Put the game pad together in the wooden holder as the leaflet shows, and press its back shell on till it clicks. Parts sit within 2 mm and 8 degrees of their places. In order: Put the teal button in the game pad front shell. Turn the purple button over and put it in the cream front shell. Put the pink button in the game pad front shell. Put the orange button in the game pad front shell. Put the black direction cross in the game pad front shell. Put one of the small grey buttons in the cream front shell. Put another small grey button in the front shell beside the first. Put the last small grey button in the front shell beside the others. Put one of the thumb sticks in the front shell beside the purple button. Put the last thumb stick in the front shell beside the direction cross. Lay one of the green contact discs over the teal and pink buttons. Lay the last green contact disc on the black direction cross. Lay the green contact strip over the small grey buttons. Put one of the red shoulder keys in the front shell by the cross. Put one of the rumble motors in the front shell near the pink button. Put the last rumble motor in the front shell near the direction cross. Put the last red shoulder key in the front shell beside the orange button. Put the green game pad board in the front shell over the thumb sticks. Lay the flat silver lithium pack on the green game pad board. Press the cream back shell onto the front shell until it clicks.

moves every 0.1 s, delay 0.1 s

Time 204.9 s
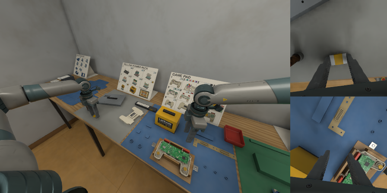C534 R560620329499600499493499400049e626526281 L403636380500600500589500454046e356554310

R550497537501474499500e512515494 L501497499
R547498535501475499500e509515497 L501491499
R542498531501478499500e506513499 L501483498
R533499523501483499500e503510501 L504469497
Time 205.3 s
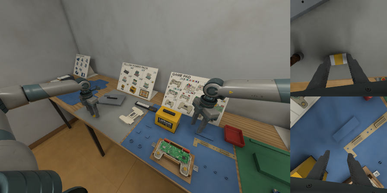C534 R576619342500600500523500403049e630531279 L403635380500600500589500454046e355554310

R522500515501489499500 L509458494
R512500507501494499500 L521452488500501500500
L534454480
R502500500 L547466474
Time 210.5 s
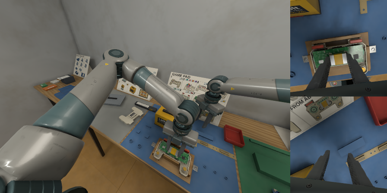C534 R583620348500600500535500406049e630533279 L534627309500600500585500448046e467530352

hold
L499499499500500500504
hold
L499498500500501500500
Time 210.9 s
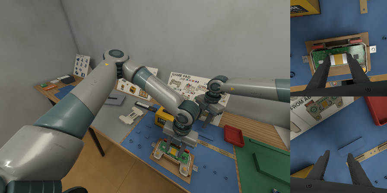C534 R583620348500600500535500406049e630533279 L534627309500600500585500448050e467530352

L499492500500502500500
L497485503500505500500
L488480513500512500500
L476479526500521500506
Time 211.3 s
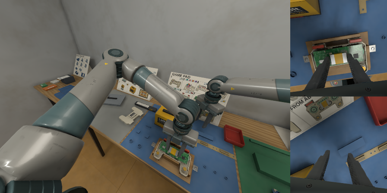C534 R583620348500600500535500406049e630533279 L533624309500600500583500445050e465528352

L464484539500529500500
L457490547500533500509e435505507
L454496550500535500500e434509504
L454498551500536500506
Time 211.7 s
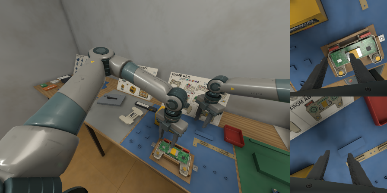C534 R583620348500600500535500406049e630533279 L522619322500600500561500421060e444529354

L454499551501536500500
L454499552501536500504
L454499552501536501500
R500499499 L454499552501536501500e449512491
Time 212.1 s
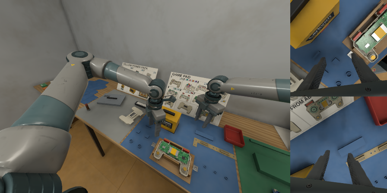C534 R583620347500600500535500406049e630533279 L507619340501600500524499403070e422534353

L454499552501536501500e452510489
L454499552501536500500e456510488
L454499552501536500500
L455500551501536500500
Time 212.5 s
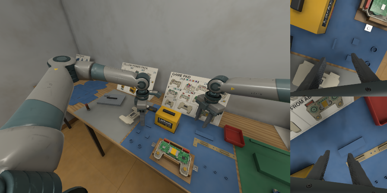C534 R583620347500600500535500406049e630533279 L490619360501600499477499403070e406537349

L457501548501535501500
L461502544501532501500
L470504533501524501500
L480505522501516500500
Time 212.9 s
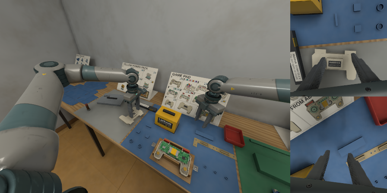C534 R583620347500600500535500406049e630533279 L477620374500600499445499416070e397542345

L490504510501509500500e497503499
L497502504e500499500
hold
hold
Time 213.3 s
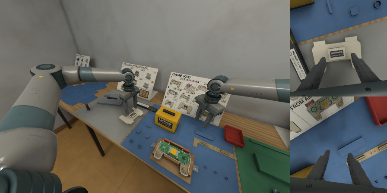C534 R583620347500600500535500406049e630533279 L474622378500600500436500423070e396542345

hold
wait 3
L501498498
hold
hold
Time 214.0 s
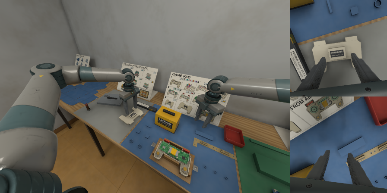C534 R583620347500600500535500406049e630533279 L474622378500600500436500423070e396542345

L501499498
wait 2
L502504499
L503509500
L504518500
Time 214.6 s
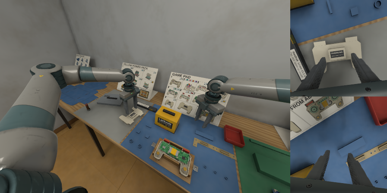C534 R583620347500600500535500406049e630533279 L474622378500600500436500423070e396543345

L504525500
L503525500
L501521499500501500500
L500513499
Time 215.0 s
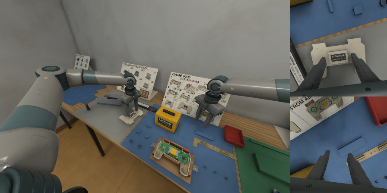C534 R583620347500600500535500406049e630533279 L475630378500600500437500423070e398547347

L500507498500500500481
hold
hold
hold
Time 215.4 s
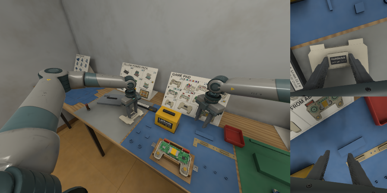C534 R583620347500600500535500406049e630533279 L475633378500600500436500423055e398548347

L500498499
L500493499
L501484498501498500500
L503470494501491500500e502486499
L506460487500483500500e502479498
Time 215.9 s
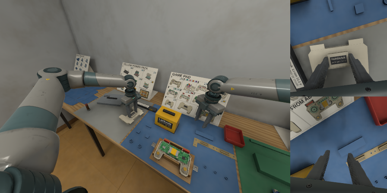C534 R583620347500600500535500406049e630533279 L475629378500600500439500421055e398546346

L512458473500475500500
L518463458499471500500
L524475447500469501500
L527485442499468500500
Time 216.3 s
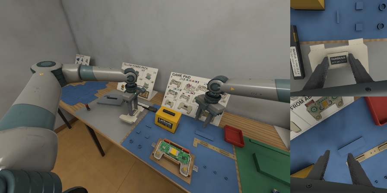C534 R583620347500600500535500406049e630533279 L481617367500600501466501406055e398539346

L531493440499468500500e525486508
L534497441499468500500e532485510
L537499442499468500500e540485512
L540499444499468500500e547486513
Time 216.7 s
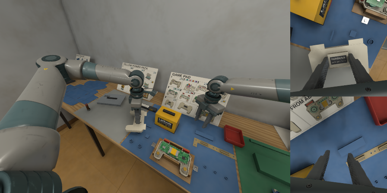C534 R583620348500600500535500406049e630533279 L491615348500600501503501400055e408533348

L543499447499468500500e553487513
L546499450499468500500e561485511
L550500453499468499500
L553499456500468499500
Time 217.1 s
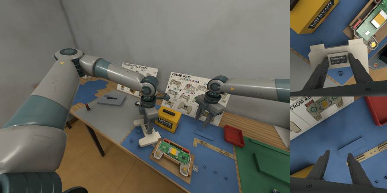C534 R583620348500600500535500406049e630533279 L506615331499600500540501408055e427528352

L554500459500467499500
L555500461500468499500
L554503465499469499500e569493495
L551506468499471499500
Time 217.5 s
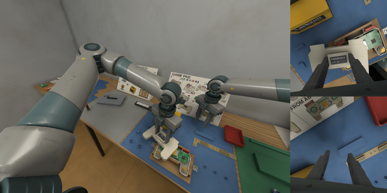C534 R583620348500600500535500406049e630533279 L525616318499600500571501429055e452524352

L539510476500477499500
L526512484500483499500
L513511492500490499500
L504507497
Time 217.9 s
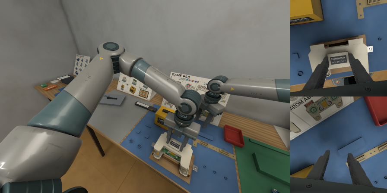C534 R583620348500600500535500406049e630533279 L536620311500600500585500448055e466524350

L500503499
hold
hold
hold
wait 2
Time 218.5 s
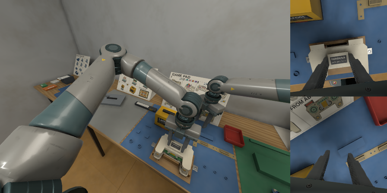C534 R583620348500600500535500406049e630533279 L536621311500600500586500448055e466525351

L498499500
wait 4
L499500499
L498500497
L497501495
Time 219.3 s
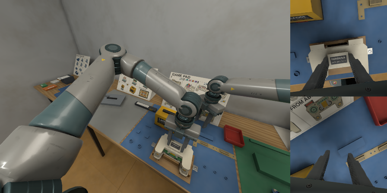C534 R583620348500600500535500406049e630533279 L536621312500600500586500448055e466525351

L496501494
L496502494
L496502494
L497502495
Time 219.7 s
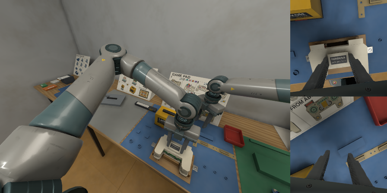C534 R583620348500600500535500406049e630533279 L534622310500600500586500448055e466525351

L498503496
L499505498
L499506499
L499507499
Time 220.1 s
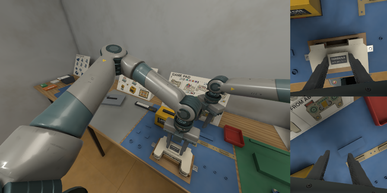C534 R583620348500600500535500406049e630533279 L534623309500600500586500448055e467526351

L499506499
L499506499
L499504499
L499503499
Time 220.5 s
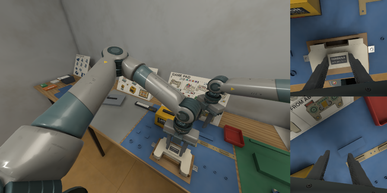C534 R583620348500600500535500406049e630533279 L534625309500600500586500448055e467528351

hold
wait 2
L499503500
L499506500
L499509500
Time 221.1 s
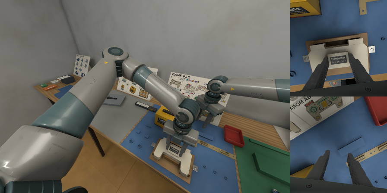C534 R583620348500600500535500406049e630533279 L534626309500600500586500448055e467528352

L499510500
L499511500
L499510499500500500507
hold
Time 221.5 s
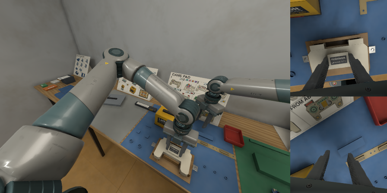C534 R583620348500600500535500406049e630533280 L534626309500600500586500448055e468529352

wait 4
L499500500
hold
L499498500
L499496499
L499496499
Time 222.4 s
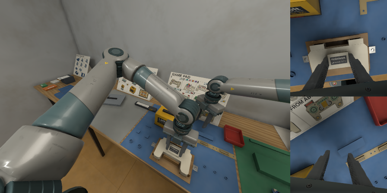C534 R583620348500600500535500406049e630533279 L534626309500600500586500448055e467529351

hold
hold
hold
hold
L499499499
